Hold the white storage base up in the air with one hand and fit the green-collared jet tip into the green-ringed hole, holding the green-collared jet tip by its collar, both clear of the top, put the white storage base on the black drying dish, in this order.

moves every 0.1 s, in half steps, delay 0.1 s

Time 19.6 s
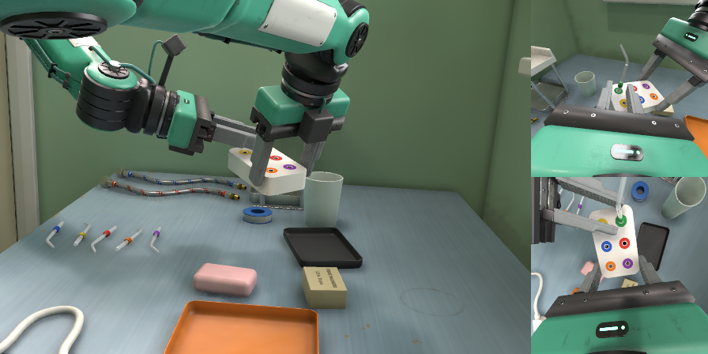C514 R506552436482590540585493553067e465492337 L498543451595526519515516402025e385488500

R498496500 L429494490
R505500505498506500500 L426496488e485480515
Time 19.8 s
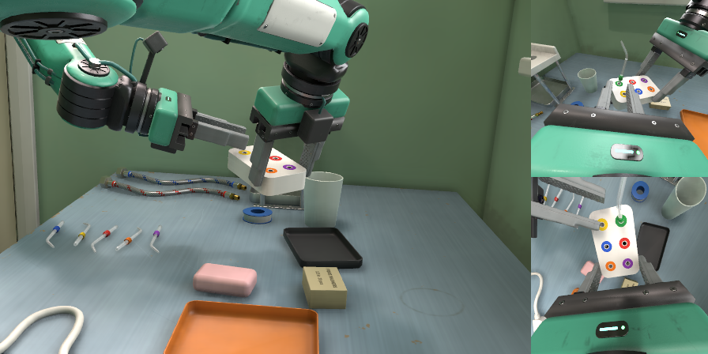C514 R506552436482590540585493553067e465492337 L491542451595526519515516402025e383486502

R515506511496510499500 L431496489e486482513
R526512517494516499500 L441498491e489494515
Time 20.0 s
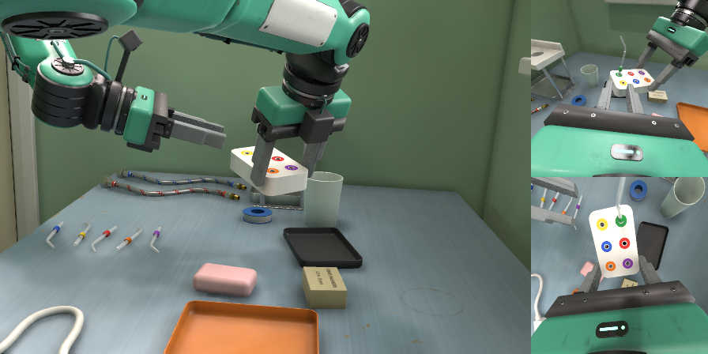C514 R507552437483590539586494550067e466492337 L483542449595526519515516402025e381484504

R533518522492520500500 L454498493e492500512
R538522525490524500500 L475498497e497500505
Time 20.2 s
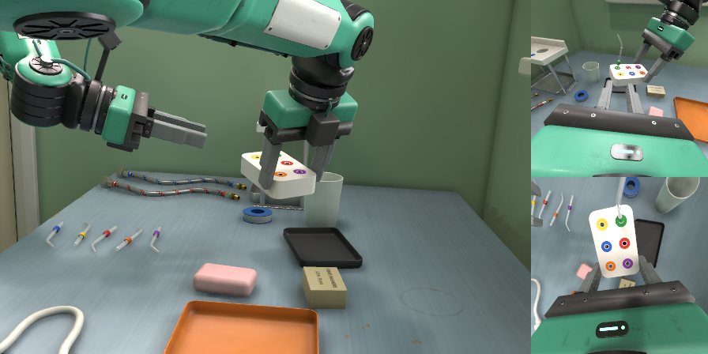C514 R511554439486592538589495545067e466492341 L478542448595526519515516402025e380483506

R542526528490528500500
R542534528490528500500
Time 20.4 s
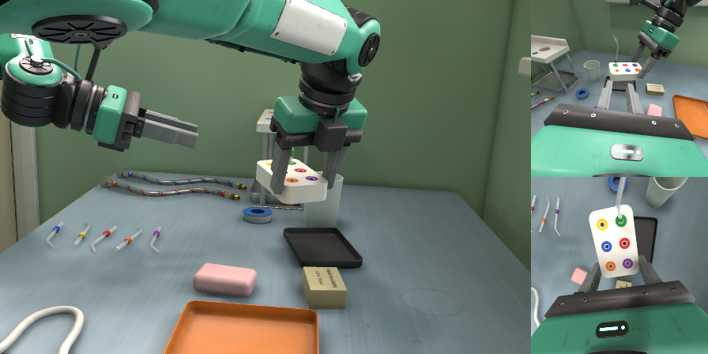C514 R515557442489593535593497537067e466493347 L476542448595526519515516402025e379482507

R540542527489526498500
R528546519491522498500
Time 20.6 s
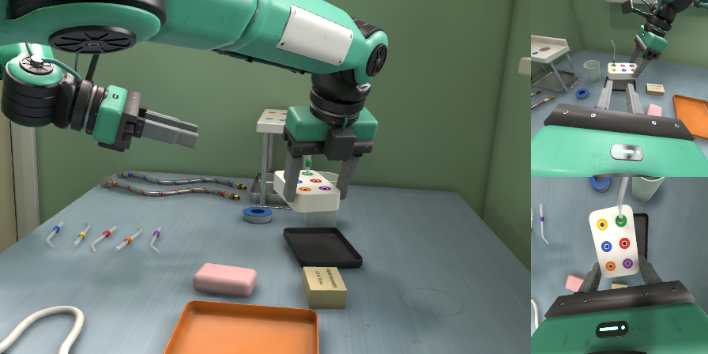C514 R520562444492594532596499527067e466494354 L476542448595526519515516402025e379482507

R519548513494516499500
R511542506496510499500
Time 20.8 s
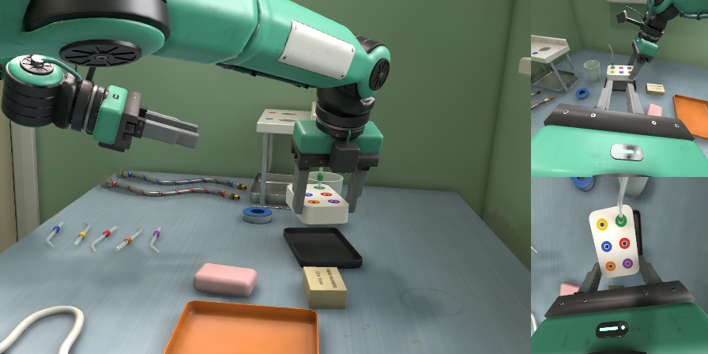C514 R523567446495595530598500520067e466497360 L476542448595526519515516402025e379482507

R505532503498508498500
R500514502
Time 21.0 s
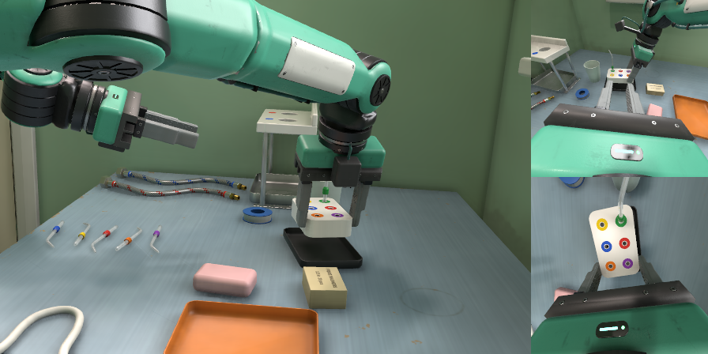C514 R525572447496596528599500516067e466500363 L476542448595526519515516402025e379482507

R498502500
hold
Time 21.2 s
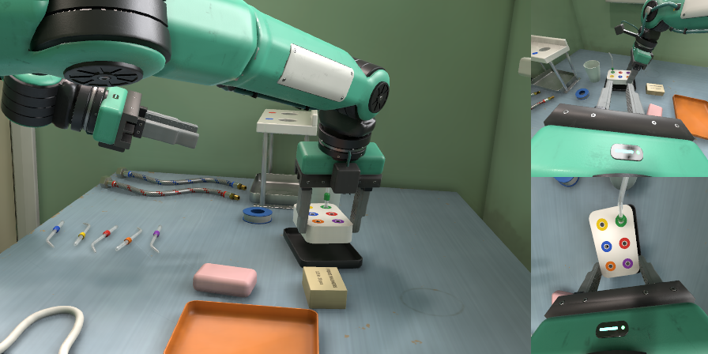C514 R525573447496596528599499515067e466501364 L476542448595526519515516402025e379482507

L496498501
hold
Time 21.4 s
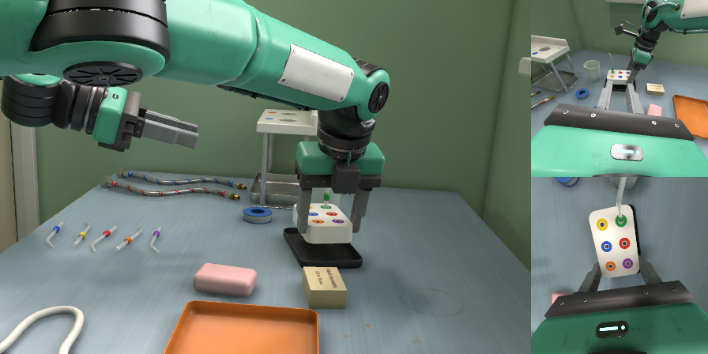C514 R525573447496596528599499515067e466501364 L476542448595526519515516402025e379482507

R496496501
hold
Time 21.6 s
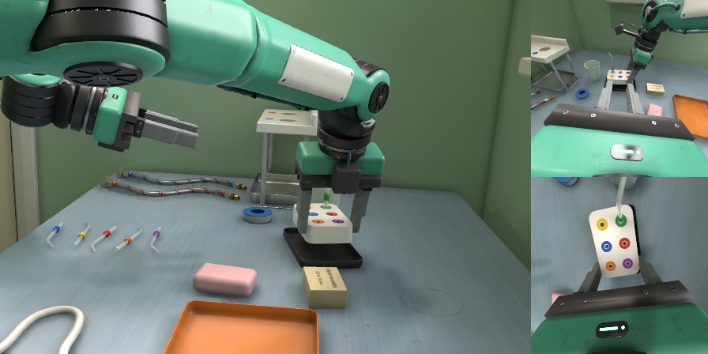C514 R525573447496596528599499515067e466501364 L476542448595526519515516402025e379482507

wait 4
R498506500
R498518498500498500500
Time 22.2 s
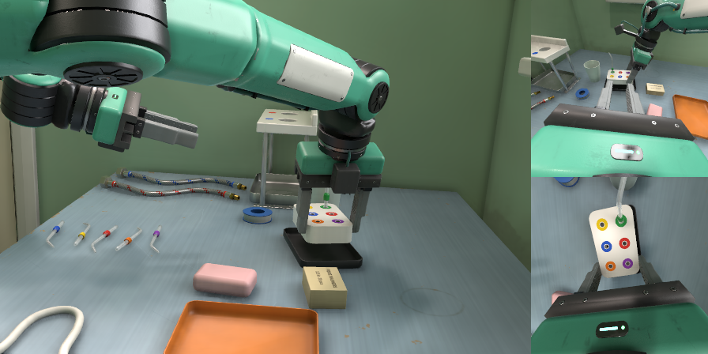C514 R525573447496596528599499515067e466501364 L476542448595526519515516402025e379482507

R498524498
R498520500500500500500
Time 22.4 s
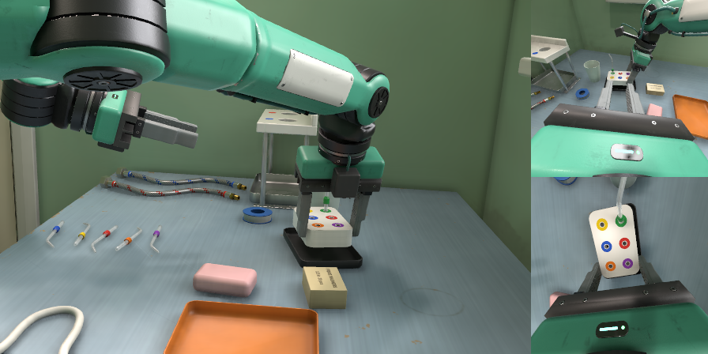C514 R525576447496596528599500516067e466503364 L476542448595526519515516402025e379482507

R496514501
R496510501
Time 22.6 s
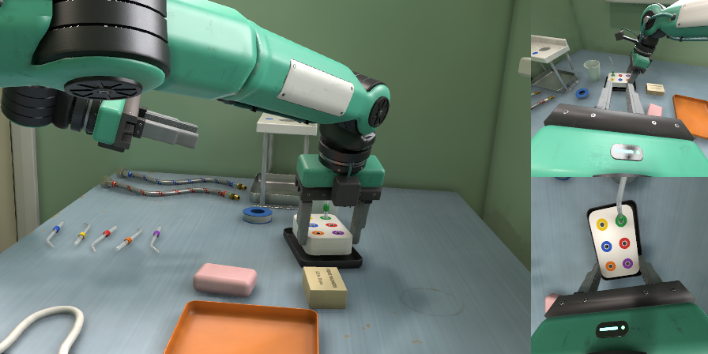C514 R525578447496596528599500516067e466504365 L476542448595526519515516402025e379482507

R498504500500500500500
hold
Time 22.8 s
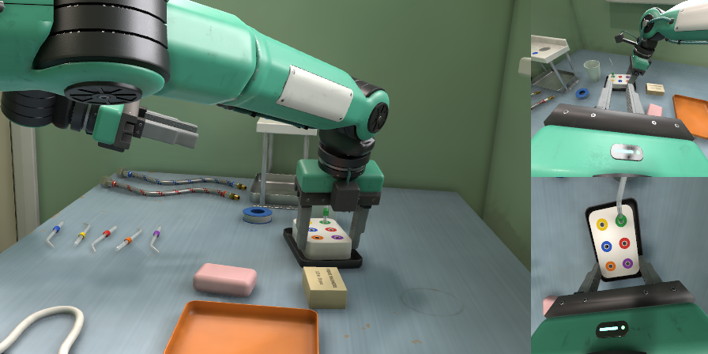C514 R525580447496596528599500516067e466505365 L476542448595526519515516402025e379482507

R496496499
hold
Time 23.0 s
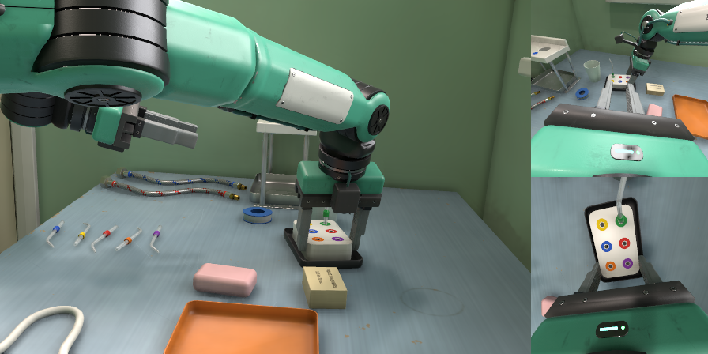C514 R525580447496596528599500516067e466505365 L476542448595526519515516402025e379482507

hold
hold
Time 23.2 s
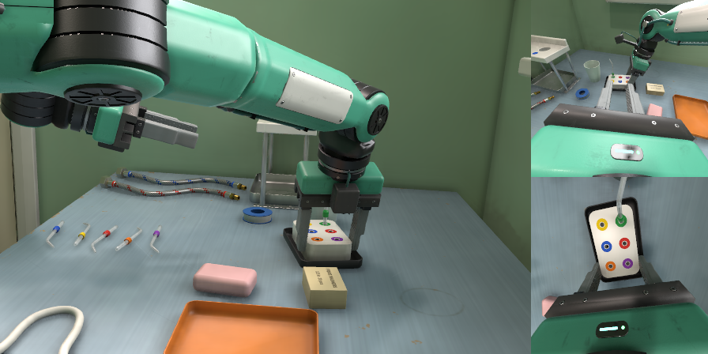C514 R525580447496596528599500515067e466505365 L476542448595526519515516402025e379482507

R498496500500500500521
hold
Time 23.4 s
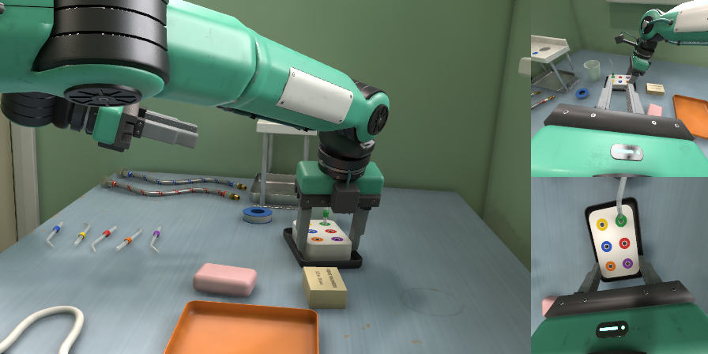C514 R525580447496596528599500516067e466505365 L476542448595526519515516402025e379482507

R496498501
hold
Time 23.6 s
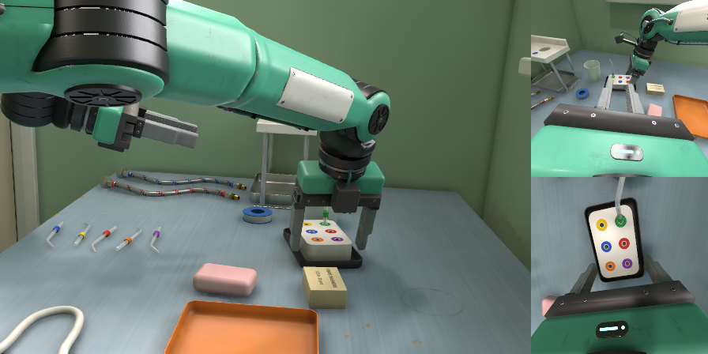C514 R525580447496596528599500516088e466505365 L476542448595526519515516402025e379482507

R497486496
R498462490
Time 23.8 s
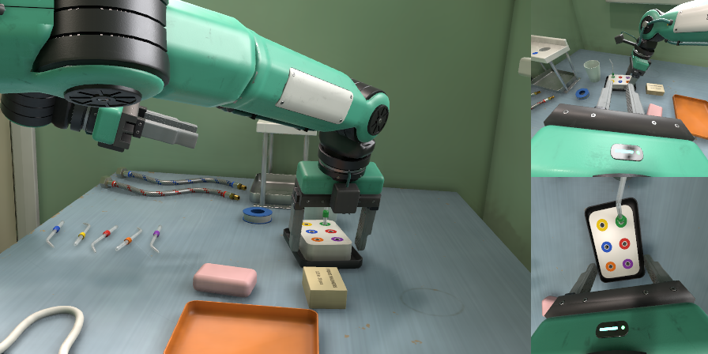C514 R525580447495596528599500516088e466505365 L476542448595526519515516402025e379482507

R501440484e500468492
R501426473
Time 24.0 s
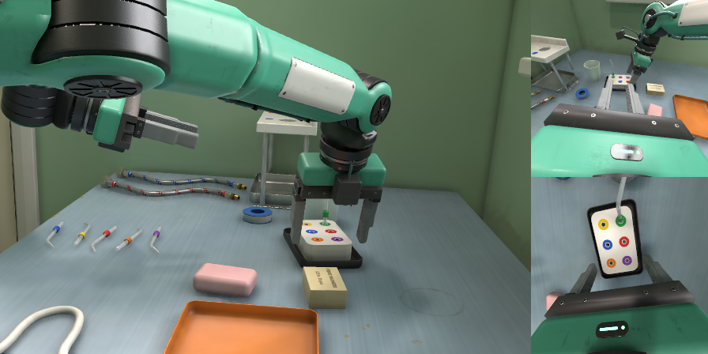C514 R525575446496596528599500515088e466504364 L476542448595526519515516402025e379482507

R502424469
R502428469
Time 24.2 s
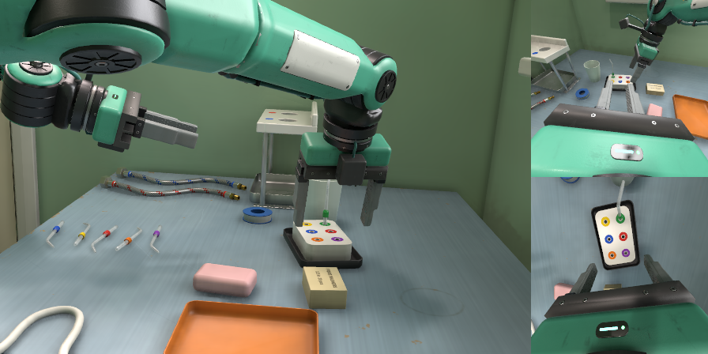C514 R526567443496596528599500515088e466498361 L476542448595526519515516402025e379482507

R503440473
R500452480
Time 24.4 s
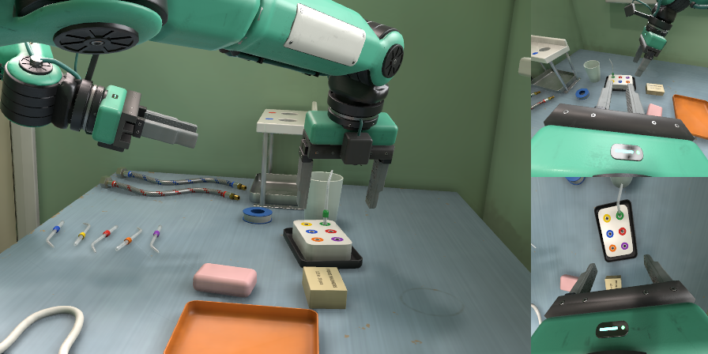C514 R526560440496596528599500516088e466495357 L476542448595526519515516402025e379482507

R499466486
hold
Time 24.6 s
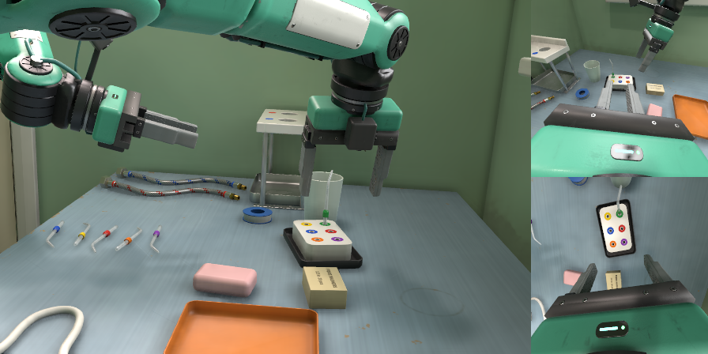C514 R527556438496596528599500515088e466492355 L476542448595526519515516402025e379482507

hold
hold
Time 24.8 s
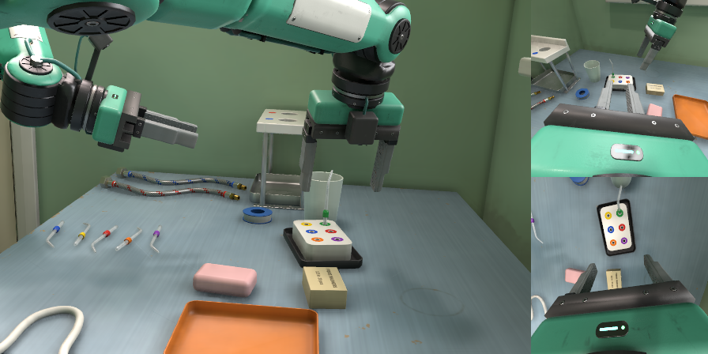C514 R527555437496596528599500516088e466491354 L476542448595526519515516402025e379482507

hold
hold
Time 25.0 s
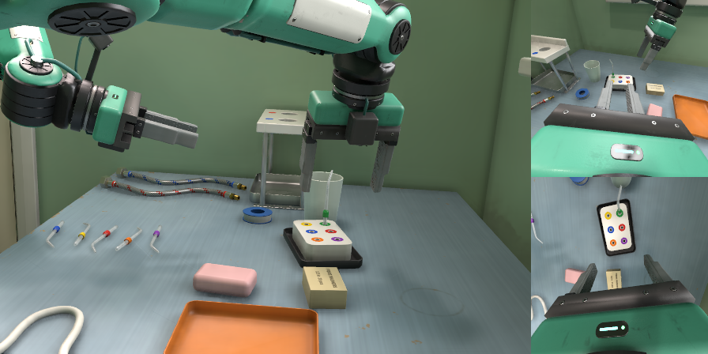C514 R527555437495596528599500516088e466491354 L476542448595526519515516402025e379482507

hold
hold
